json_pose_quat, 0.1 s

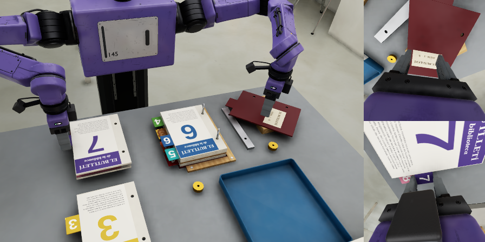R 403 -257 55, 0 0 -100, 100 0 0, 43. L 451 387 75, -1 0 -100, -71 71 0, 64. Base. Camera 1090 -183 726, -68 28 -68, 33 94 6
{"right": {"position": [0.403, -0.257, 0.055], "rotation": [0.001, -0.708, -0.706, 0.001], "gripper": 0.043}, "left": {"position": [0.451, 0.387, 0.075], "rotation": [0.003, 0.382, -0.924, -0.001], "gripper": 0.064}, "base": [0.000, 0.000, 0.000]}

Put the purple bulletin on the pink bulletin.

{"right": {"position": [0.402, -0.259, 0.045], "rotation": [0.001, -0.708, -0.707, 0.000], "gripper": 0.033}}
